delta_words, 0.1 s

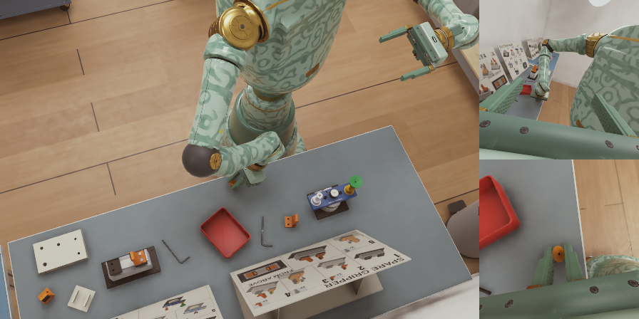R 55 1385 514, -45 87 -22, -43 0 90, 17. L 460 989 726, -92 7 -38, -38 -9 92, 110. Base. Camera 2288, 5 92 39, 100 -5 0

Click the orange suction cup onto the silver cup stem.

R right 3 up 17 near 1 tipaway 1 ccw 2 close 3 L right 0 B500500500
